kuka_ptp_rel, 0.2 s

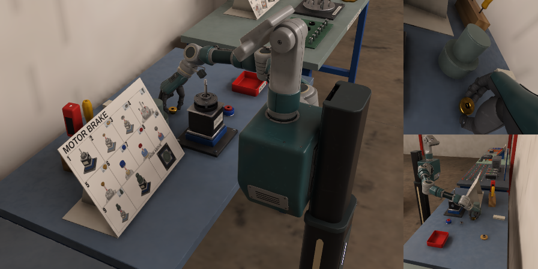R joints 78 57 -88 51 125 -62 -70, 624 -406 782, 1 0 -100, 62 78 1, 31, tips 15 24 124, 24 72 125, 5 69 125, -10 43 56, -22 42 51. Torso joints 579. Base. Camera -279 973 1803, 40 -71 -57, -88 -48 -2

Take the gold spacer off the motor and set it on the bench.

GRIP(52.2)
SET_thumb({thumb_x -0.1, thumb_y -11.7, thumb_z 0.1})
SET_index({index_x 0.0, index_y 10.3, index_z 0.0})
SET_middle({middle_x 0.0, middle_y 11.8, middle_z 0.0})
SET_ring({ring_x 0.1, ring_y -2.3, ring_z 4.2})
SET_little({little_x 0.6, little_y -2.0, little_z 2.9})
